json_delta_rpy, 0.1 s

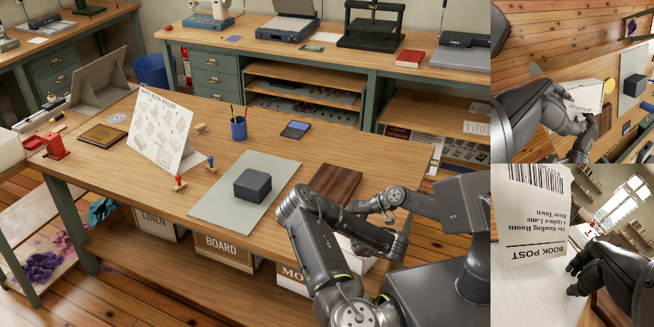R 652 -50 92, 14 22 -97, 49 83 26, 18, tips -1 19 104, 18 50 105, 4 50 105, -10 51 102, -23 52 92. L 518 -3 194, 99 -12 -10, 6 -31 95, 25, tips 12 -13 104, 13 -66 106, 5 -36 62, -9 -34 55, -18 -33 50. Base. Camera -356 447 1155, 80 -12 -58, -20 -98 -7

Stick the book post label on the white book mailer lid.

{"right": {"position": {"x": -5.8, "y": 9.3, "z": 3.5}, "rotation": {"roll": -0.1, "pitch": 0.1, "yaw": 0.2}, "grip": 0.15, "thumb": {"thumb_x": 2.3, "thumb_y": 2.0, "thumb_z": -0.1}}, "left": {"position": {"x": 0.8, "y": 0.0, "z": -0.4}}}
